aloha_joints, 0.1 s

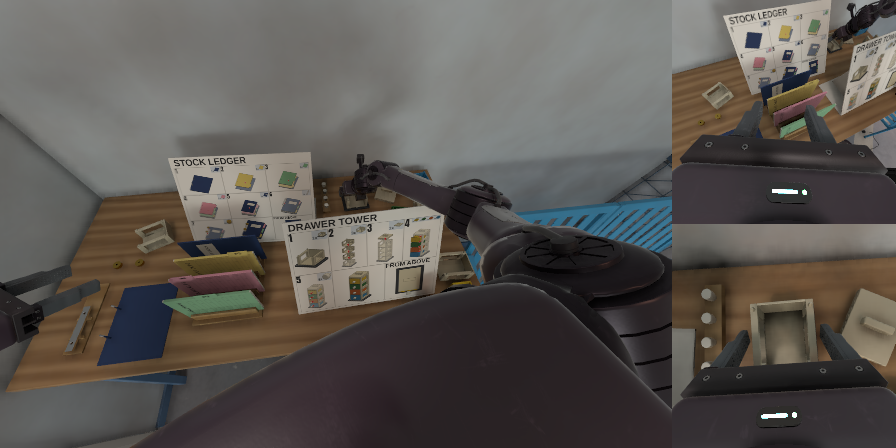R joints 41 38 -55 51 -28 -29 -95, 652 -400 39, 50 -17 -85, -32 -95 0, 98. L joints 86 101 -92 124 -37 19 -109, 462 279 367, 51 -60 -61, -77 -64 0, 58. Torso joints 870. Base. Camera 118 -33 769, 49 -26 -83, -47 -88 0
[1.500, 1.761, -1.597, 2.171, -0.639, 0.331, -1.907, 0.53, 0.708, 0.672, -0.957, 0.884, -0.490, -0.507, -1.656, 0.89, 0.870, 0.000, 0.000, 0.000]

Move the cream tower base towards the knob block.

[1.500, 1.760, -1.597, 2.171, -0.639, 0.331, -1.907, 0.53, 0.705, 0.674, -0.958, 0.887, -0.483, -0.503, -1.656, 0.53, 0.870, 0.000, 0.000, 0.000]
